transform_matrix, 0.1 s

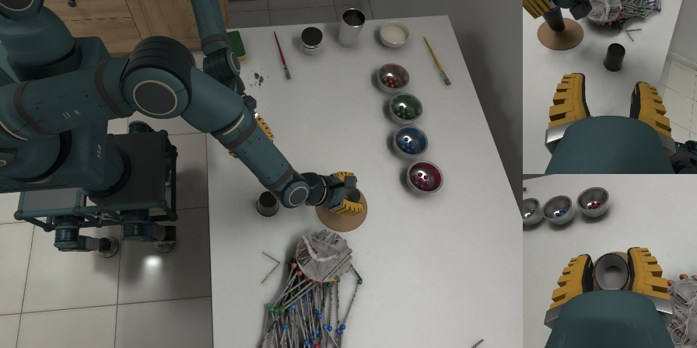R 771 -263 85, 83 4 -56, 5 -100 1, 48. L 542 -130 112, 28 -77 -57, -94 -35 0, 61. Camera 527 -518 896, 4 37 -93, 100 -9 1
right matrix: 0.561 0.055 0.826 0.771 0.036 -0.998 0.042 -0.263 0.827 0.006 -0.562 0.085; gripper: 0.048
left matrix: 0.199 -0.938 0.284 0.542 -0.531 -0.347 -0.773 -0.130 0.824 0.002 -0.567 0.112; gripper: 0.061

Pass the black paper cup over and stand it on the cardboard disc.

right matrix: 0.564 0.055 0.824 0.770 0.035 -0.998 0.042 -0.265 0.825 0.006 -0.566 0.073; gripper: 0.044
left matrix: 0.199 -0.938 0.284 0.542 -0.531 -0.347 -0.773 -0.130 0.824 0.003 -0.567 0.112; gripper: 0.060
